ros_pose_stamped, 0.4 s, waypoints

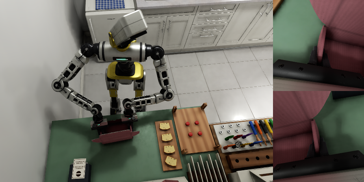R 509 -138 25, 65 14 -75, 22 -98 1, 10. L 457 66 24, 63 13 -76, 22 -98 1, 10. Base. Camera 833 101 1266, -49 0 -87, -3 100 1
right_pose: {position: {x: 0.5088, y: -0.1377, z: 0.0254}, orientation: {x: -0.929, y: -0.103, z: -0.354, w: 0.036}}
right_gripper: {position: 0.0097}
left_pose: {position: {x: 0.4569, y: 0.0657, z: 0.0236}, orientation: {x: -0.932, y: -0.104, z: -0.344, w: 0.034}}
left_gripper: {position: 0.0096}
base: {forward: 0.0000, left: 0.0000, turn_left: 0.000}

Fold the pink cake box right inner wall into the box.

right_pose: {position: {x: 0.5078, y: -0.1384, z: 0.0070}, orientation: {x: -0.927, y: -0.103, z: -0.357, w: 0.038}}
right_gripper: {position: 0.0397}
left_pose: {position: {x: 0.4575, y: 0.0662, z: 0.0074}, orientation: {x: -0.929, y: -0.098, z: -0.356, w: 0.039}}
left_gripper: {position: 0.0496}
